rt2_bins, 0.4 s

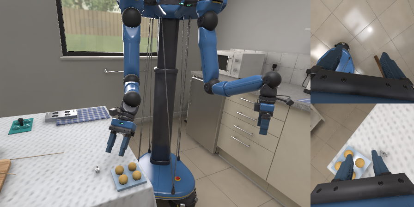R 625 -168 105, 63 -17 -76, -26 -97 0, 46. L 420 468 156, 7 4 -100, 94 -35 6, 94. Base. Camera 1206 16 526, -94 -6 -34, -8 100 5

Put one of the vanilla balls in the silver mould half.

0 134 138 112 128 128 128 130 128 128 128 128 128 128 0 128 128 128
